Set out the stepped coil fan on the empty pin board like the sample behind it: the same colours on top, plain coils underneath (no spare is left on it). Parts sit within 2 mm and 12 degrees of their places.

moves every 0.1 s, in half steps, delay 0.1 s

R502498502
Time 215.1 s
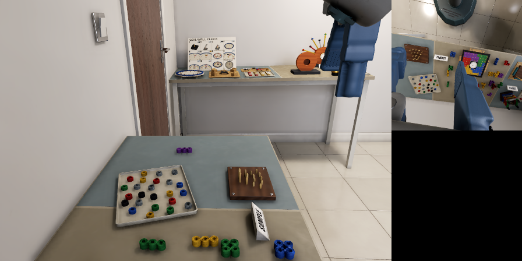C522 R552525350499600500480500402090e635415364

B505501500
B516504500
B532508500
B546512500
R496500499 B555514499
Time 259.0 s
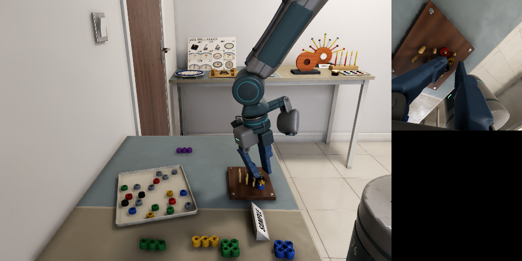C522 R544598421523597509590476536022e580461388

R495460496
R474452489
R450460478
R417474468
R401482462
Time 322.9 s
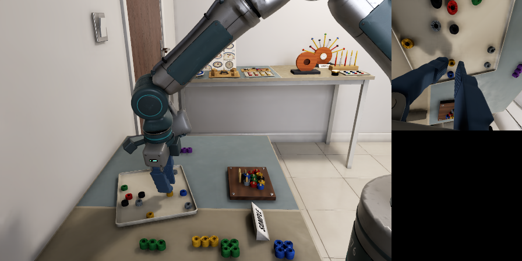C522 R477597407505597524516475596019e551478378

R502500499
hold
hold
R502506506
R501516510
R501524510
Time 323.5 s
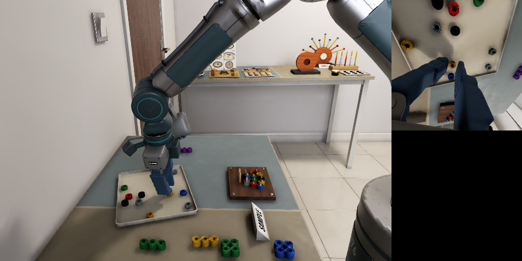C522 R477598407504597525516475596019e550479378

R501524504
R504518499
R503512497
hold
hold
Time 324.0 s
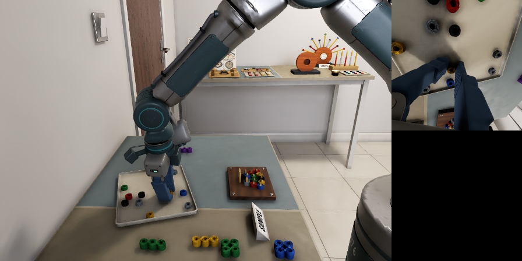C522 R477604408504597525516475596019e548482379

hold
R502500499500500500493
hold
hold
hold
R502494499
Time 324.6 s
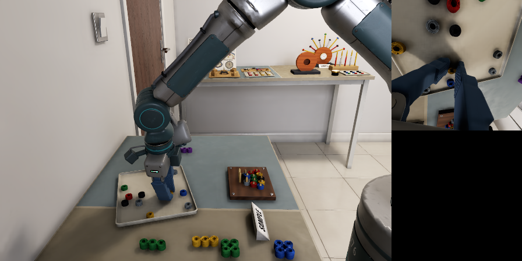C522 R477604408504597525516475596016e548482379

R502480499500500500506
R513464503500502500500
R535450505500506500500
R565450509500510500500
R593456513499516498500
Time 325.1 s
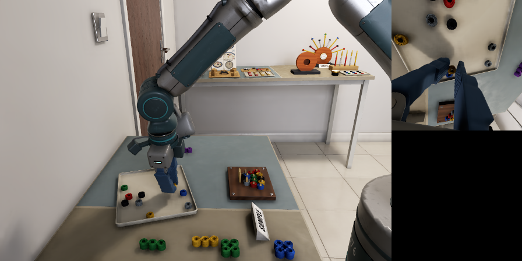C522 R481597409504597524518475595017e552478379

R609466514499520498500
R615476516499522498500
R617482515499522498500
R619488515499522498500
R615492515501522497500
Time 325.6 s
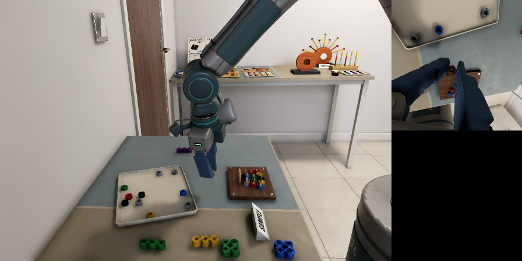C522 R508590412508597523534476591017e569465379

R608500514502522499500
R587506511502520499500
R558512506499514498500
R531512503499508498500
hold
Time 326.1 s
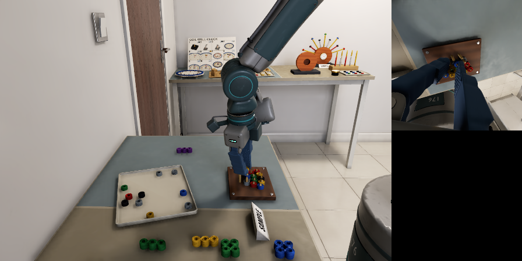C522 R529592415512597521548476584017e581459380

hold
hold
R502506499
R502516499
R502520499
R502516499
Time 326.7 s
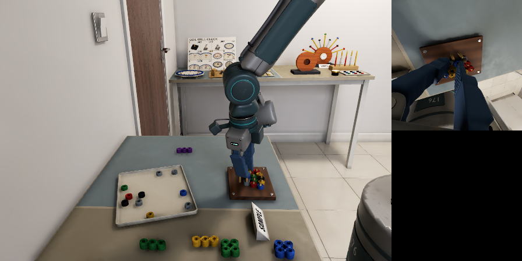C522 R530594416512597521548476584017e580459381

R502508499
hold
hold
R502498499500500500510
hold
hold
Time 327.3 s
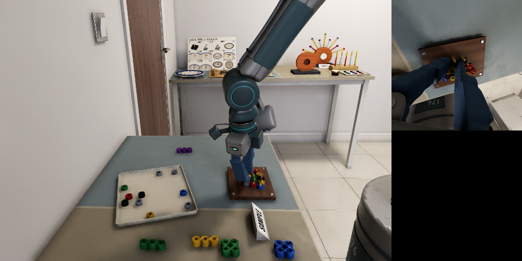C522 R530597415512597521548476584017e578460381

R503496500
R504494502
R503482500500500500492
R498472497
R475464486500508500500
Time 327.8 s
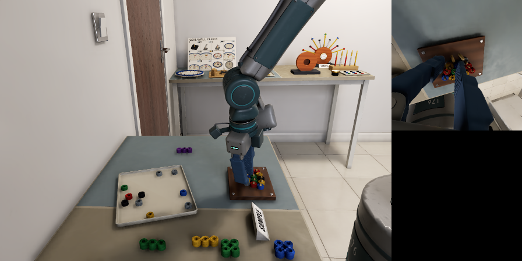C522 R530596416512597521548476584024e579460381

R448466476500518500500
R419474461502530499500
R403484452502538499500
R395492447500544500500
R394496446499546501500
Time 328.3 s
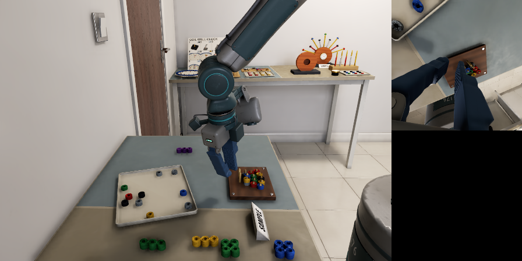C522 R516589409516597519563475574019e573462379

R394500447499546502500
R392504445500546500500
R393510446500546500500
R395516446499544502500
R402524453499544502500
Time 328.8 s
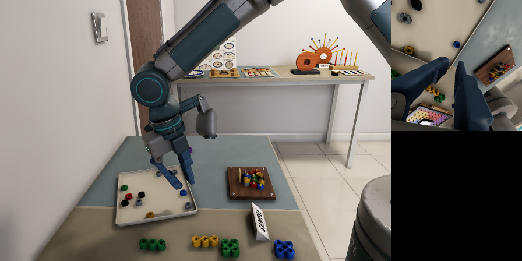C522 R488589395523597511586474543019e553476376

R414530459499544502500
R443534472500534502500
R470528484500520502500
R492516495500508502500
hold
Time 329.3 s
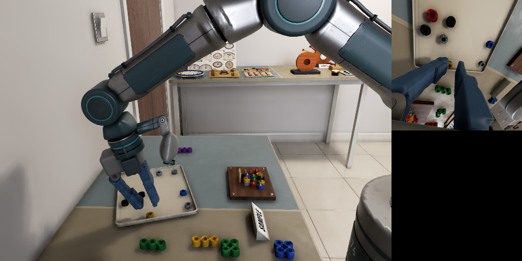C522 R470597386525597504596474515019e539492375

hold
hold
hold
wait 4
R506506502
R512516502
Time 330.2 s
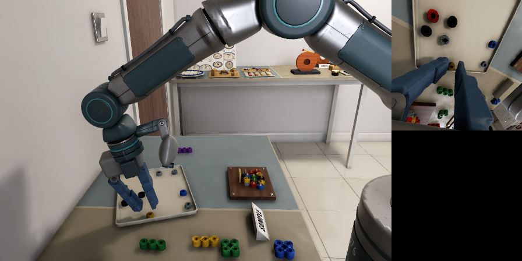C522 R470598386525597503596475514019e539493375

R510524502
R504524500
R502520500
R502512500
hold
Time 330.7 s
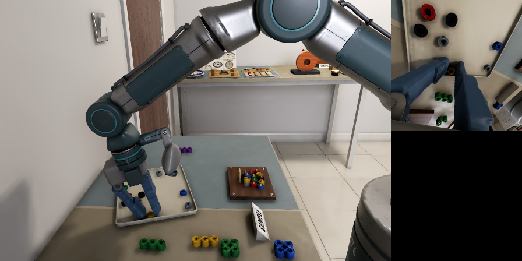C522 R471603387525597503596475514019e538494375

hold
R502500500500502500496
hold
R502500500500500500494
hold
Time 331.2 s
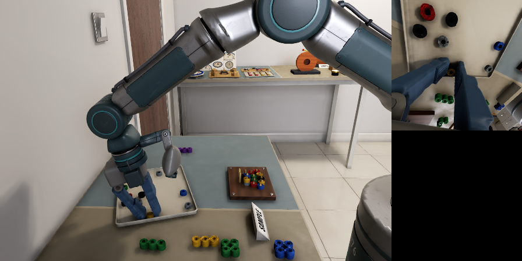C522 R471604386525597503596475513017e538494375

R502498500
R502486500
R506472502
R520456511500504500500
R541450521500508500500
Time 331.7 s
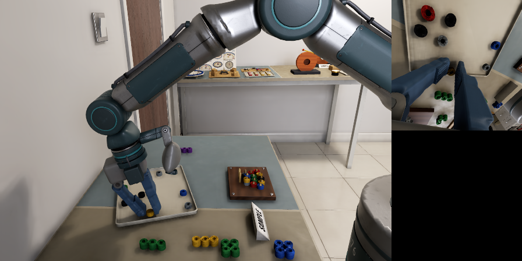C522 R471601387525597503596475513017e538493375

R567454538500514500500
R586462549500520500500
R595470554500522500500
R597476557500522498500
R598482557500520498500
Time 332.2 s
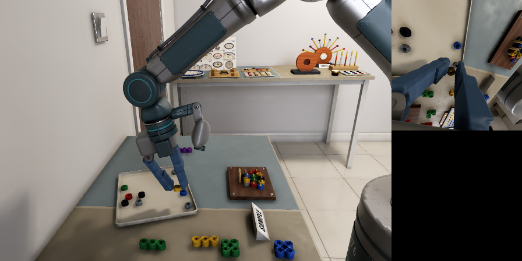C522 R490591397524597500597476499017e551479380

R598486556500522498500
R597488557500522500500
R597490555502522498500
R599494556501520498500
R597498555501520498500
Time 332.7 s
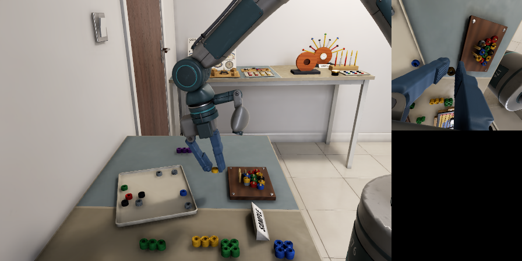C522 R514589412524597495595476481017e566468387

R593504551500520500500
R581508547500520500500
R559512532502516499500
R535514519501510497500
R514510506
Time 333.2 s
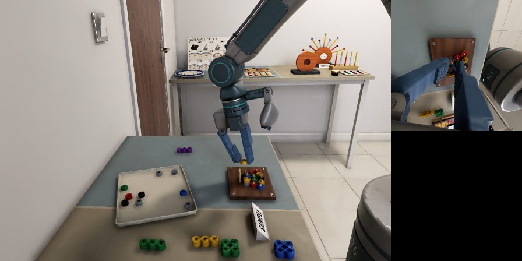C522 R533591423523597491591476466017e577463393

hold
hold
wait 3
R503498496
R502498495
hold
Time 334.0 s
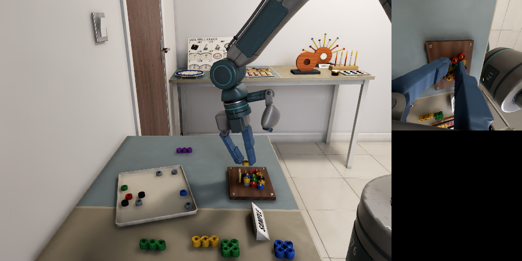C522 R534592423523597491590475465017e577464394

hold
hold
R502508499
R502516499
R502522499
R502518499
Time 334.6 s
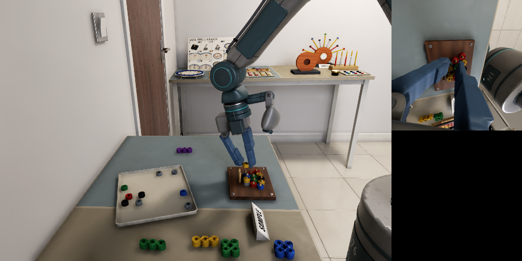C522 R534594423523597491590475465017e576464394

R502516499
R502512499
hold
hold
hold
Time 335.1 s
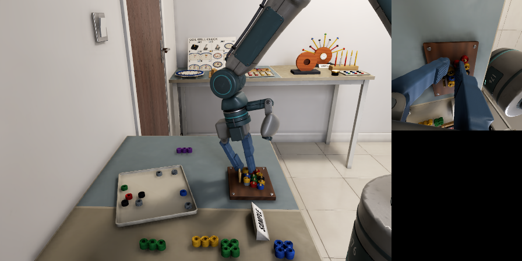C522 R534598423523597491590475465017e574466395

R503498496501500502510
hold
hold
R502496499
R504492498
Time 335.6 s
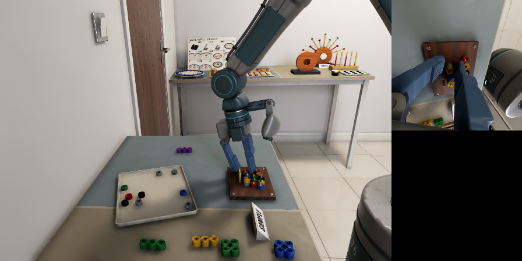C522 R534598423523597491591476465027e574466395

R504476498500500500492
R497460499
R473454500500498500500
R445462503500496500500
R413474506500492500500
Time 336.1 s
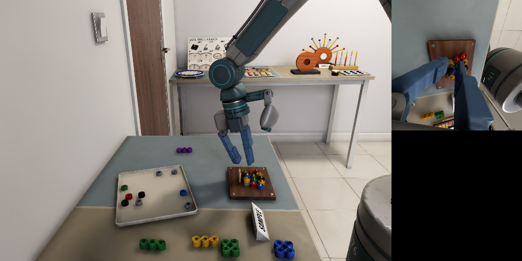C522 R531591423523597491591476466019e577464393

R395484509500488500500
R387490509500486500500
R386496509500486500500
R385500509500486500500
R385506508501486502500
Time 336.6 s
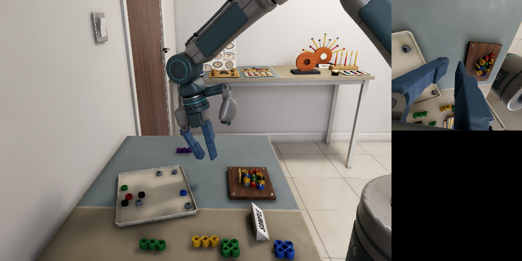C522 R504588426525597493594475476019e563473395

R385510510501486502500
R387516509501486502500
R396524509501486502500
R410532507501486502500
R439532505501490502500
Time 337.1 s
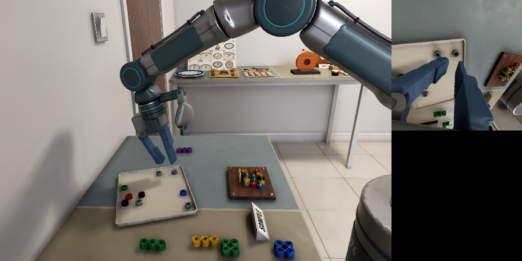C522 R476593428525597496596474487019e544493397

R467528501500494502500
R490516500
hold
hold
hold
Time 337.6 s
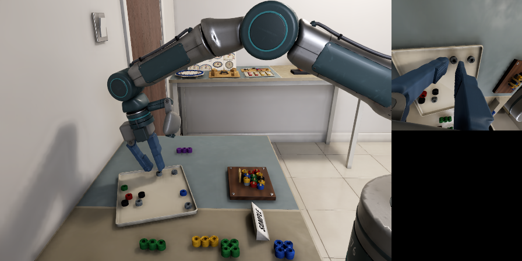C522 R470598429525597497596475491019e538504398

R508506498
R512516500
R512524500
R506524499
R502518498
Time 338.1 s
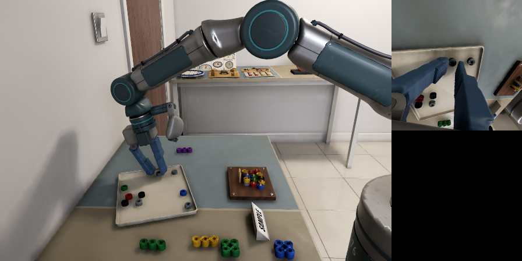C522 R471601429525597497596475491019e538503398

R500512498
hold
hold
R502500500500498500500
hold
hold
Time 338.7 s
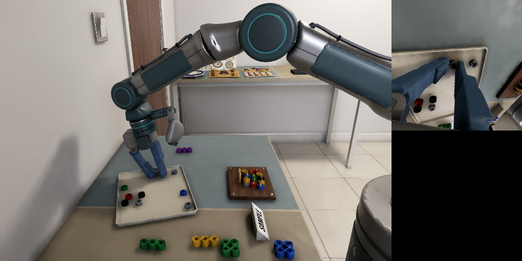C522 R471604429525597498596475491018e537505399

R502500498500500500494
hold
hold
hold
R504494497
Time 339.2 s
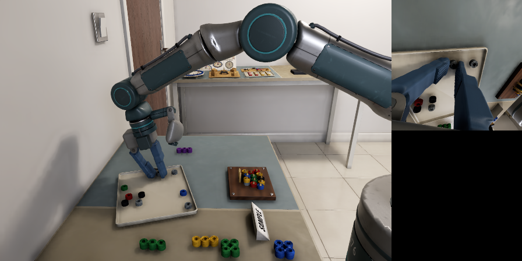C522 R471604429525597498596475492017e537505399

R504480497
R513464495
R531450492
R556450485
R579454477
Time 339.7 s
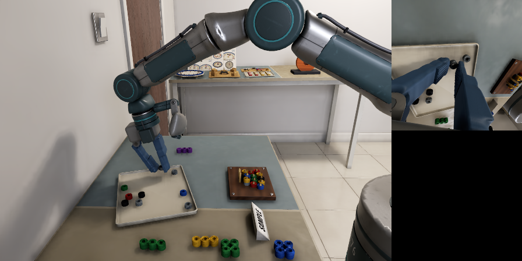C522 R475597428525597498597475492017e540499398

R596466471
R604474470
R607480472
R604482470
R604486470500498498500
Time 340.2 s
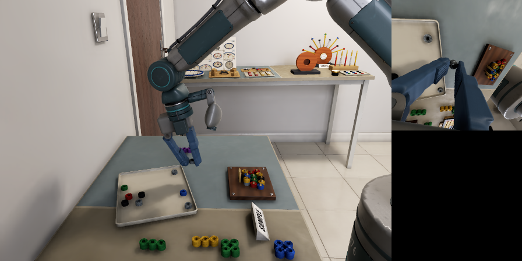C522 R499590421524597498597476492017e556478393

R606492470
R602498471
R597504472
R577510478
R552514484
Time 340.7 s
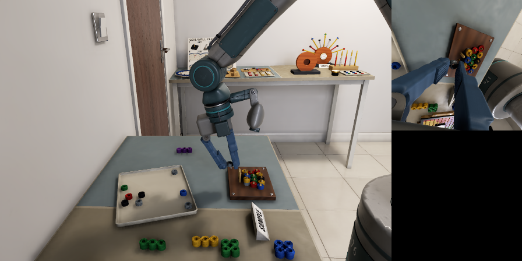C522 R523590414524597498597476493017e571465388

R525512491
R509504496
hold
hold
hold
R500502500
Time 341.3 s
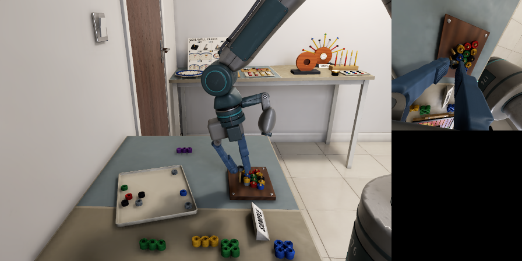C522 R528592413525597498597475493017e574463387

R500506498
R502510498
R502510498
R502512500
R502514500
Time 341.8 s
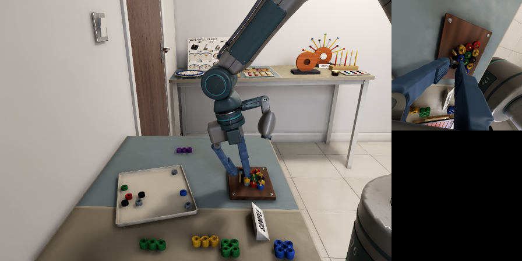C522 R528595413525597498597475493017e573464387

hold
hold
hold
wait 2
R500498500500500502510
hold
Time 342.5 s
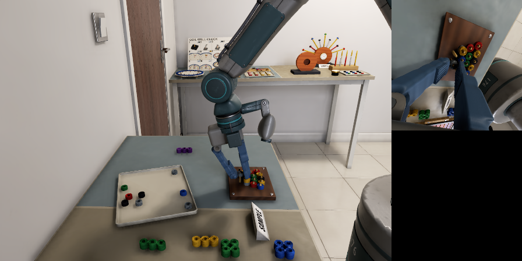C522 R528596413525597498597475493017e572465388

hold
R504496497
R504490497
R502478498500500500492
R487470504
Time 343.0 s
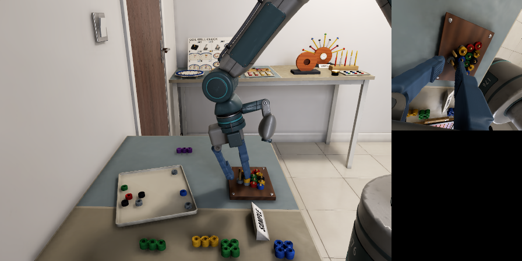C522 R528596413524597498597476493027e573464388

R464468513
R437476524500502498500
R414484530500504498500
R401494535500506500500
R397500537500506502500
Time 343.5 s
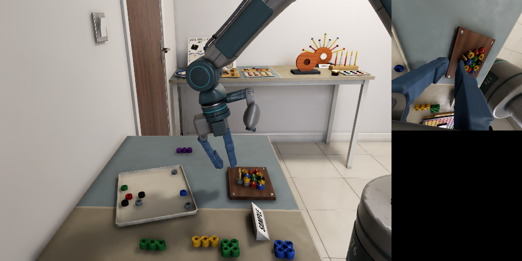C522 R517590417525597497596475492019e568467389

R400504537500506502500
R400510537
R403516535502504501500
R411526531502506501500
R432528525500506502500
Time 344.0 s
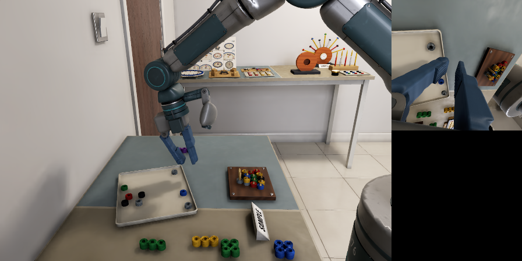C522 R491592427525597496596475487019e552483396

R458528515
R483518507501502502500
R496508501
hold
hold
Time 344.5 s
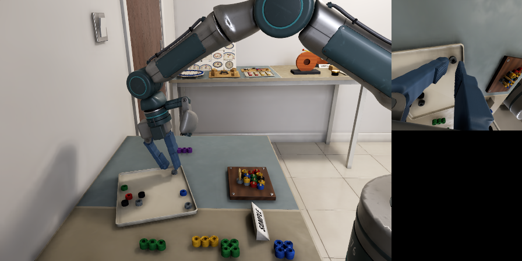C522 R481598430525597496595475484019e544494399

R506508498
R510518497
R510524497
R506522498
R501518498
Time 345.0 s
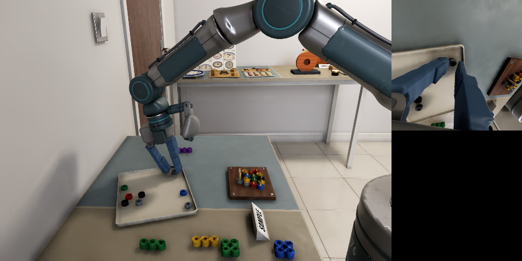C522 R482601430524597496596475484019e544494399

R501512498
R501504498
hold
hold
R501500498500500500494
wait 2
